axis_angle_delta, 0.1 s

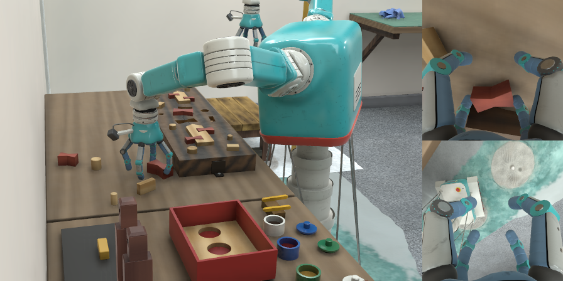R 342 -382 181, -1 -1 -100, -79 -61 2, 60, tips 0 -36 123, 36 0 123, 0 37 123, -37 0 124. L 361 461 27, -1 0 -100, 99 16 -1, 83, tips 0 45 123, 43 0 123, 0 -52 123, -52 0 123. Base. Camera -213 1623 599, 31 -88 -36, -94 -34 3

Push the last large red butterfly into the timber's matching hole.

right position: 0.0 0.0 0.0; gripper: 6.0; thumb: 0.0 0.0 0.0; index: 0.1 0.0 0.1; middle: 0.0 0.0 0.0; ring: 0.0 0.0 0.0
left position: 0.1 0.0 0.1; gripper: 6.6; thumb: 0.0 0.1 0.0; index: 0.3 0.0 0.0; middle: 0.0 1.3 -0.1; ring: 0.7 0.0 0.1
base: 0.0 0.0 0.0
